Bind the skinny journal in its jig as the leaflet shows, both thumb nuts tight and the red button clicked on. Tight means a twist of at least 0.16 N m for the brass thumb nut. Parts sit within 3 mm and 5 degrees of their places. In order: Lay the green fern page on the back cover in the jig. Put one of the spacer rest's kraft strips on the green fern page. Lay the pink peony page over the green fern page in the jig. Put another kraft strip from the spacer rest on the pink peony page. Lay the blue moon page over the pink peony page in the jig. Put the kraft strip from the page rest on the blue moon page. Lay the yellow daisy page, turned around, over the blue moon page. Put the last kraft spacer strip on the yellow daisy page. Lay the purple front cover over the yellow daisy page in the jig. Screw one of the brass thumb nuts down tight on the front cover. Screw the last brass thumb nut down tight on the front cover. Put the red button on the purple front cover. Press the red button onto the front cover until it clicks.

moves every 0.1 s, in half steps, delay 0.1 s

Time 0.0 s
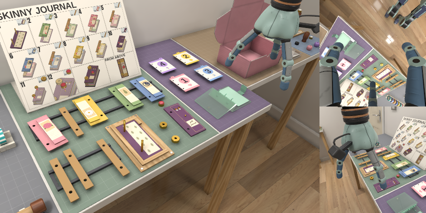C540 R569585395500600500437500422142t500418647i571541647m429541647e602481326

hold
B501502499
B505505496
B511511492
B517516488
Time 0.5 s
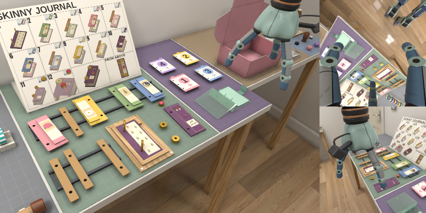C540 R569585395499600500436499423142t500418647i571541647m429541647e601481326

B522522484
B525526481
B529529479
B532532477
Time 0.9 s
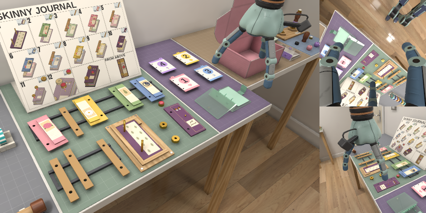C540 R560585396499600500432499426142t500418647i571541647m429541647e590481325

B534533475
B536535473
B537536473
B536535474
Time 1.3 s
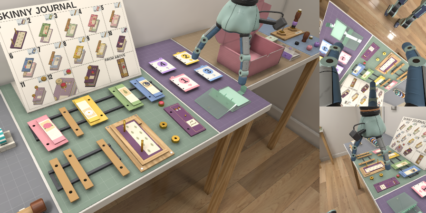C540 R546585399499600500427499432142t500418647i571541647m429541647e571481326

B534533475
B531531477
B528528479
B525525482
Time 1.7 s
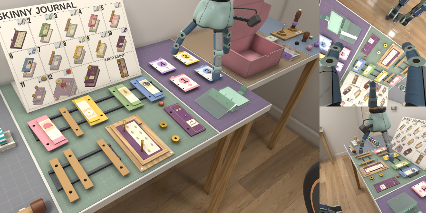C540 R533585403500600500422499437142t500418647i571541647m429541647e553481328

B521520485
B516516488
B510511492
B504505497
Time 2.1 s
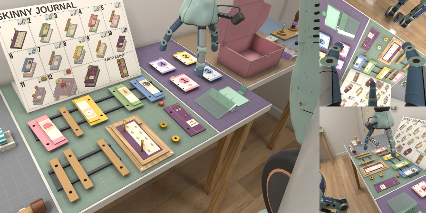C540 R526585405500600500419500441142t500418647i571541647m429541647e541481330

hold
hold
hold
hold
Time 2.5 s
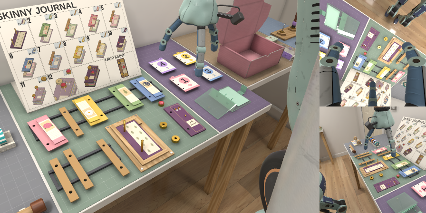C540 R526585405499600500419499441142t500418647i571541647m429541647e540481330

hold
hold
hold
hold
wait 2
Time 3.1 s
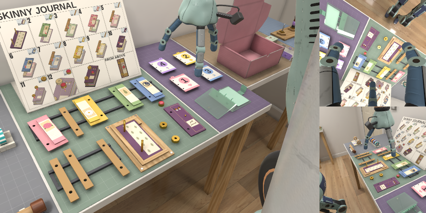C540 R526585405500600500419500441142t500418647i571541647m429541647e540481330

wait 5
R487514490t500502500i498499500m502499500
R471532482t500512500i490494500m510494500
R452552471i490494500m510494500
R441566462t500510500i491495500m509495500
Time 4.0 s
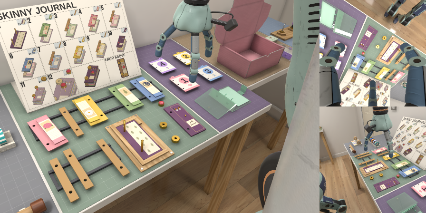C540 R522590403500600500419500441134t500425647i565537647m435537647e539481330

R434572458t500507499i491495499m509495499
R434572458t500506500i491495500m509495500
R433574456t500505500i491495500m509495500
R433574456t500506500i496498500m504498500
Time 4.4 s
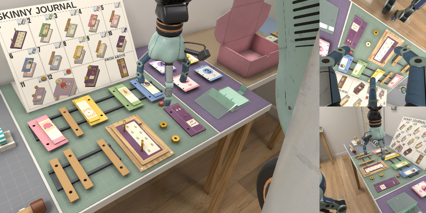C540 R507606393500600500419500441110t500435647i554531647m446531647e533484333

R435572457t500507500i496498500m504498500
R441566462t500501500i499499500m501499500
R453552469t500508501i483490499m517490499
R468534480t500501500i499499500m501499500
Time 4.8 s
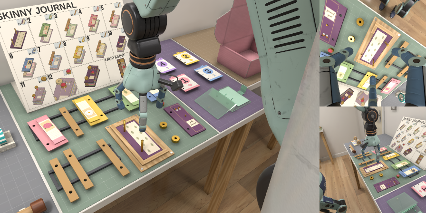C540 R494621384500600500419500441100t500440647i550529647m450529647e524489338

R485516489t500503500i496498500m504498500
R497506498500500500500t500500499i507504500m493504500
R500500500
hold
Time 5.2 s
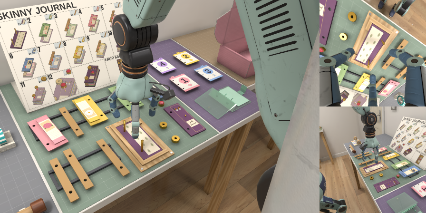C540 R491624383500600500419500441092t500444647i546526647m454526647e520491340

R498500503t500501500i501501500m499501500
R495500520
R491498541
R484500565
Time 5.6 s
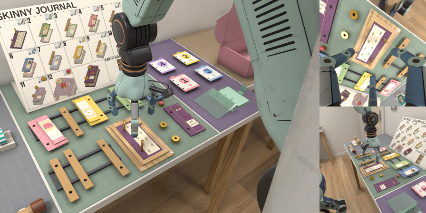C540 R490624385500600500419500441095t500445646i548528647m452528647e520492341

R477500586
R476502596
R475508598
R477518595
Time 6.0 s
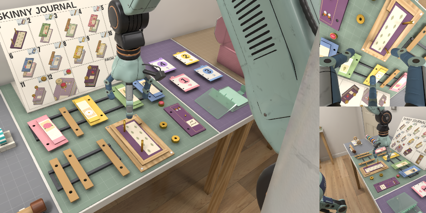C540 R485624404500600499419500441095t500445647i548528647m452528647e518499349

R476528592
R477540586
R479544578
R486536558
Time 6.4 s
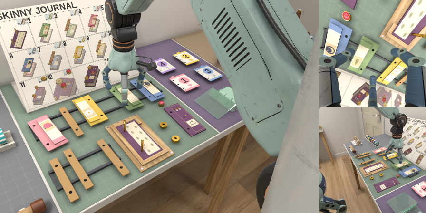C540 R480631423501600499419500441095t500445647i548528647m452528647e514514361

R490526538
R495512518
hold
hold
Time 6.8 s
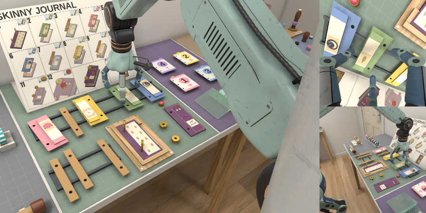C540 R478636431500600499419500441095t500445647i548528647m452528647e512524367

hold
R499518497
R499536497502500501500
R499538497
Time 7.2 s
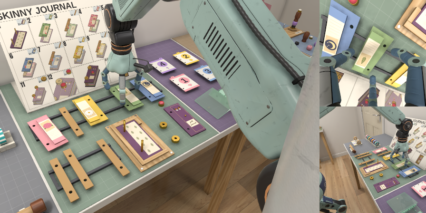C540 R478638430500600500419500441095t500445647i548528647m452528647e512525367

R498526499
R500514500
hold
R500504500t500505500i491495500m509495500
